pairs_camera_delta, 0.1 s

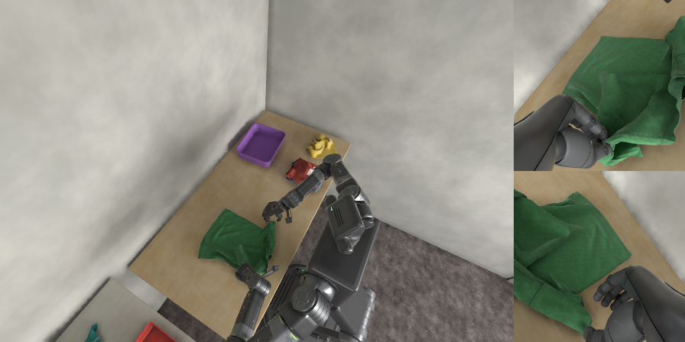R 86 258 1410, 11 61 79, -99 -1 14, 36, tips 15 21 124, 21 72 125, 4 72 125, -13 73 122, -28 75 109. L -41 497 1265, 0 60 80, 60 64 -48, 0, tips 16 -38 126, 22 -52 126, 6 -51 127, -13 -47 122, -27 -49 109. Base. Camera 1383, 0 -60 -80

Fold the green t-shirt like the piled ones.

R: position x=-13 y=+25 z=-12 rotation rx=-0.3 ry=+1.5 rz=-0.5 grip=-1 thumb thumb_x=+0 thumb_y=+0 thumb_z=+0 index index_x=+0 index_y=+0 index_z=+0 middle middle_x=+0 middle_y=+0 middle_z=+0 ring ring_x=+0 ring_y=+0 ring_z=+0 little little_x=+0 little_y=+0 little_z=+0 | L: position x=-1 y=+2 z=-2 rotation rx=+0.1 ry=+0.9 rz=+1.1 thumb thumb_x=+3 thumb_y=-37 thumb_z=-19 index index_x=-3 index_y=+21 index_z=-10 middle middle_x=-1 middle_y=+12 middle_z=-7 ring ring_x=+0 ring_y=-1 ring_z=+0 little little_x=+0 little_y=+0 little_z=+0 | base forward=+0 left=+0 turn_left=+0.0
